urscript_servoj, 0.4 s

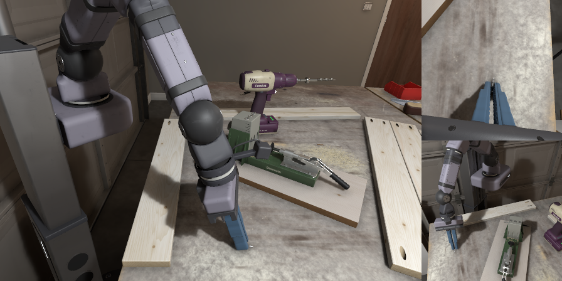R joints 89 42 99 26 26 120, 118 -511 15, 20 -25 -95, -78 -62 0, 7. Torso joints 836. Camera -205 -724 461, 63 60 -49, 71 -71 3
servoj([1.5620, 0.7367, 1.7256, 0.4534, 0.4612, 2.0925])
rq_move(241)
set_torso([0.836])

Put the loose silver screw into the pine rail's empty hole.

servoj([1.5051, 0.5883, 1.8800, 0.4117, 0.4527, 2.0465])
rq_move(255)
